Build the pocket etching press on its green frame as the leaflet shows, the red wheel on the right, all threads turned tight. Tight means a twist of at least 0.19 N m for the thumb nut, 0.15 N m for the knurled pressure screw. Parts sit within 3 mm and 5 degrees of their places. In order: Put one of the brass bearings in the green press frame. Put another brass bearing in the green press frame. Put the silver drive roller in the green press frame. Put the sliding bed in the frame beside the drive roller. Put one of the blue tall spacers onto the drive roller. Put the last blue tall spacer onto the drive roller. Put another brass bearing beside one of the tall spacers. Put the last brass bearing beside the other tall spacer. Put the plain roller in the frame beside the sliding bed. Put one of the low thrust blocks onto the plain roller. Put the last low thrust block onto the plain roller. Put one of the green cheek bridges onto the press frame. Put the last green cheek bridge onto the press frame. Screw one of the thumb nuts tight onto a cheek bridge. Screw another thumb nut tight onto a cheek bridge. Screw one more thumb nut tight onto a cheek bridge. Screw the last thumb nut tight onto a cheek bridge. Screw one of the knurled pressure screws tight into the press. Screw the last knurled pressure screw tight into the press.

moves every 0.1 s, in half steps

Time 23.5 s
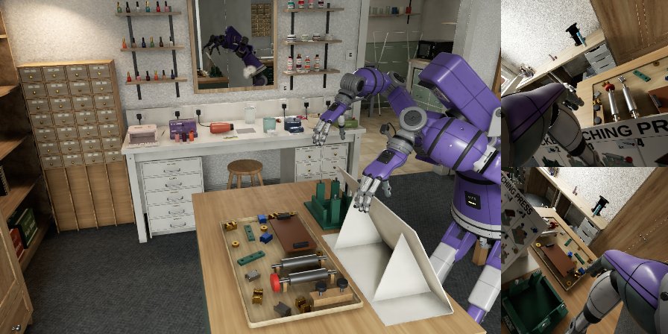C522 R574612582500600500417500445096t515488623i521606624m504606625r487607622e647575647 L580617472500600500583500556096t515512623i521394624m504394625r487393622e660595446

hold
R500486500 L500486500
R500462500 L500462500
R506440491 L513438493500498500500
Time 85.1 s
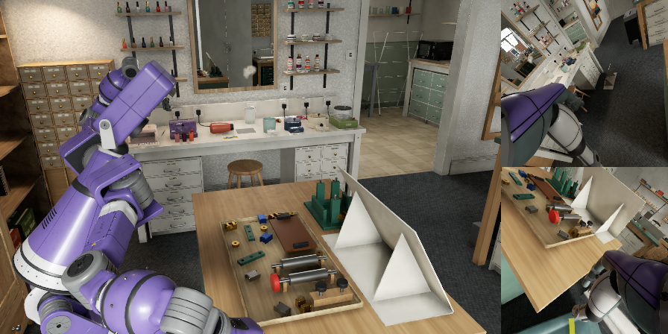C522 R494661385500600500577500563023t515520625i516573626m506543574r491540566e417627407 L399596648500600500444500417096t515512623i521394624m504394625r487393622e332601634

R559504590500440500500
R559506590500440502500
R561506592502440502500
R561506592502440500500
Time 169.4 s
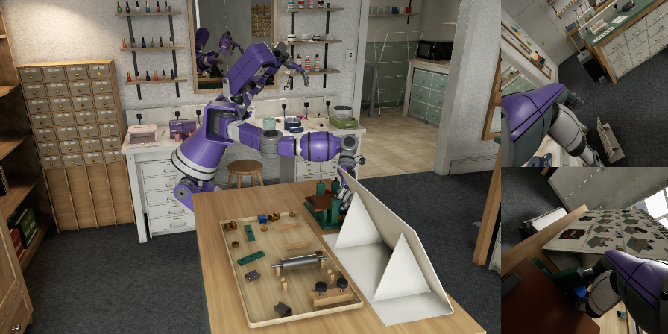C522 R578662549462592492519499402008t516532623i516565625m506545563r490543556e518619595 L565596789500600500403500476096t515512623i521394624m504394625r487393622e506600823

hold
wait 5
R500504498t503521493i503478492
R500502498t501500500i500499500
Rt500499500i500501500
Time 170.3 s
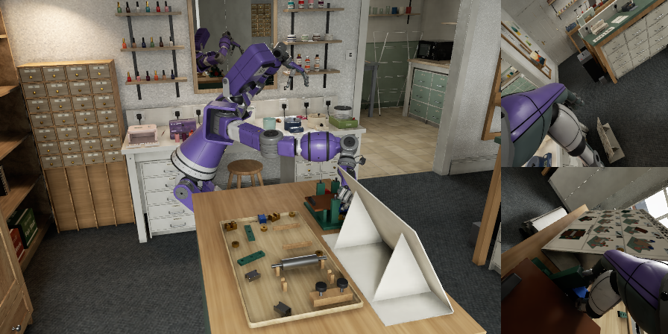C522 R578662548462592492519499402009t515531624i516566625m506545563r490543556e519619595 L565596789500600500403500476096t515512623i521394624m504394625r487393622e506600823

R500500500t500499500i500501500
Rt500499500i500501500
Rt500498500i500502500
Rt501496500i501504500
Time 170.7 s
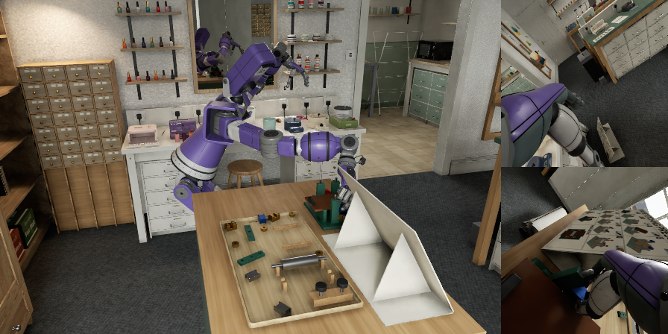C522 R578662549461592492519499402012t515529624i516568625m506545563r490543556e519619595 L565596789500600500403500476096t515512623i521394624m504394625r487393622e506600823

Ri500503500
R500496500i500500499
R500478500t501498500i500497500
R498452500t500497500i500498500m500499503r500499503
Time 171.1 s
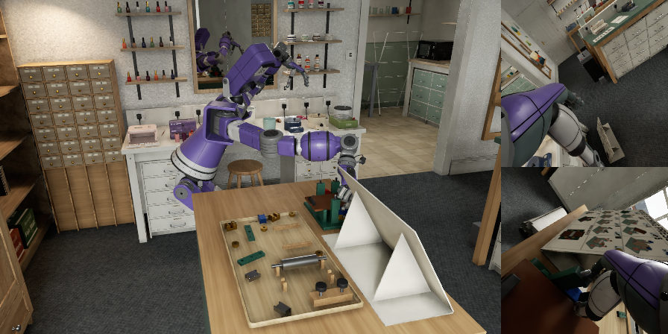C522 R578661548461592492519499402017t516526624i516570625m506545563r490543556e519618595 L565596789500600500403500476096t515512623i521394624m504394625r487393622e506600823

R496424501500498500500i499500500m500499507r500499505
R492412502500494500500i499501500m500498507r500499505
R472434504502480498500m500500506r500499505
R448468506502466498500m500500502r500499505e406496437
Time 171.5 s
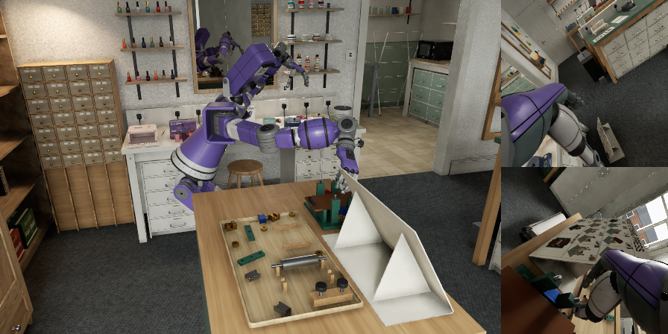C522 R576645549463592489526499403018t516523624i515570625m506543571r490542562e514613591 L565596789500600500403500476096t515512623i521394624m504394625r487393622e506600823

R430488508502460498500m500500502r500499504e385500436
R419504512502452500500m500500502e366504443
R411518514504446499500m500500502
R407528513504442499500m500501502
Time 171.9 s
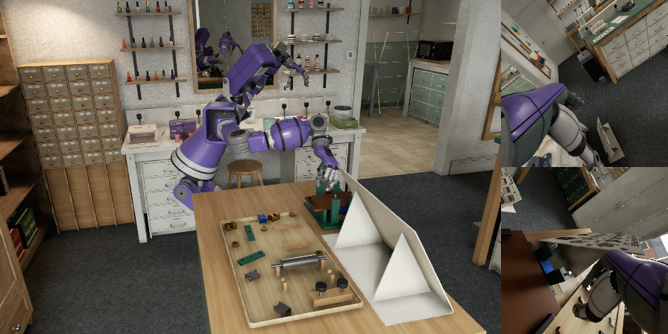C522 R559645551470593477558498418018t516523624i515570625m506543573r490541566e485613578 L565596789500600500403500476096t515512623i521394624m504394625r487393622e506600823

R407530513504442499500
R405534513506442499500
R403536515506442499500e347486521
R403536515506442499500e354490536
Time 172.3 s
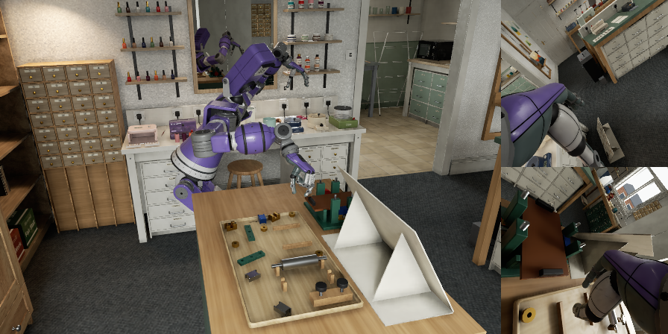C522 R540652553483593468587499450019t516523624i515570625m507544574r490541566e452611579 L565596789500600500403500476096t515512623i521394624m504394625r487393622e506601823

R407536513506442499500e367490547
R406536511506442501500e379490555
R406536511506442501500e397496557
R410534510506444499500e413504556
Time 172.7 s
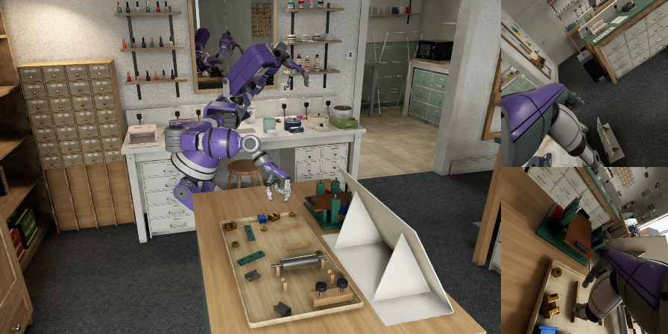C522 R523658556494594467599501486019t516523624i515570625m507544574r490541566e426610590 L565596789500600500403500476096t515512623i521394624m504394625r487393622e506601823

R420530508506452499500e436514548
R436524507504462499500
R458518504502474500500
R480510502
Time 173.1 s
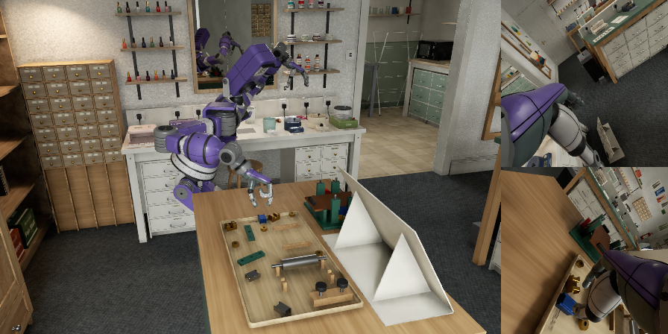C522 R507664558506595469598500520019t516523624i515570625m507544574r490541566e415613598 L565596789500600500403500476096t515512623i521394624m504394625r487393622e506601823

hold
R500500500502500502500
hold
hold
